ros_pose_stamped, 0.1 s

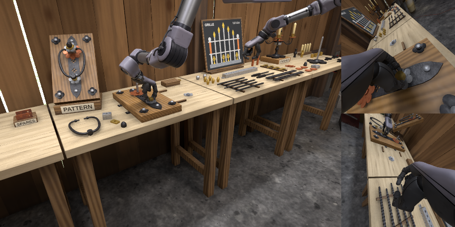R 231 -299 1033, 0 0 -100, 62 78 0, 7, tips 15 31 109, 22 61 110, 5 44 74, -11 40 66, -27 37 60. L 354 329 885, 1 -2 -100, -22 98 -2, 22, tips 14 -28 124, 22 -66 126, 5 -64 125, -12 -41 57, -27 -39 53. Base. Camera -668 814 1323, 78 -46 -43, -52 -85 -3
right_pose: {position: {x: 0.2312, y: -0.2992, z: 1.0325}, orientation: {x: 0.329, y: 0.944, z: 0.001, w: 0.002}}
right_gripper: {position: 0.0068}
right_thumb: {thumb_x: 0.0155, thumb_y: 0.0307, thumb_z: 0.1086}
right_index: {index_x: 0.0222, index_y: 0.0615, index_z: 0.1095}
right_middle: {middle_x: 0.0050, middle_y: 0.0436, middle_z: 0.0744}
right_ring: {ring_x: -0.0113, ring_y: 0.0400, ring_z: 0.0662}
right_little: {little_x: -0.0270, little_y: 0.0373, little_z: 0.0596}
left_pose: {position: {x: 0.3536, y: 0.3294, z: 0.8853}, orientation: {x: -0.110, y: 0.994, z: -0.011, w: 0.003}}
left_gripper: {position: 0.0218}
left_thumb: {thumb_x: 0.0143, thumb_y: -0.0283, thumb_z: 0.1245}
left_index: {index_x: 0.0222, index_y: -0.0663, index_z: 0.1258}
left_middle: {middle_x: 0.0050, middle_y: -0.0638, middle_z: 0.1250}
left_ring: {ring_x: -0.0116, ring_y: -0.0411, ring_z: 0.0571}
left_little: {little_x: -0.0275, little_y: -0.0389, little_z: 0.0527}
base: {forward: 0.0000, left: 0.0000, turn_left: 0.000}

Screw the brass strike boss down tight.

right_pose: {position: {x: 0.2305, y: -0.2994, z: 1.0323}, orientation: {x: 0.329, y: 0.944, z: 0.001, w: 0.001}}
right_gripper: {position: 0.0063}
right_thumb: {thumb_x: 0.0155, thumb_y: 0.0313, thumb_z: 0.1084}
right_index: {index_x: 0.0222, index_y: 0.0613, index_z: 0.1094}
right_middle: {middle_x: 0.0050, middle_y: 0.0438, middle_z: 0.0739}
right_ring: {ring_x: -0.0114, ring_y: 0.0400, ring_z: 0.0655}
right_little: {little_x: -0.0272, little_y: 0.0379, little_z: 0.0589}
left_pose: {position: {x: 0.3511, y: 0.3291, z: 0.8853}, orientation: {x: 0.127, y: 0.992, z: -0.016, w: -0.005}}
left_gripper: {position: 0.0070}
left_thumb: {thumb_x: 0.0169, thumb_y: -0.0494, thumb_z: 0.1176}
left_index: {index_x: 0.0212, index_y: -0.0525, index_z: 0.1219}
left_middle: {middle_x: 0.0050, middle_y: -0.0553, middle_z: 0.1217}
left_ring: {ring_x: -0.0115, ring_y: -0.0412, ring_z: 0.0569}
left_little: {little_x: -0.0273, little_y: -0.0395, little_z: 0.0517}
base: {forward: -0.0001, left: 0.0001, turn_left: 0.000}
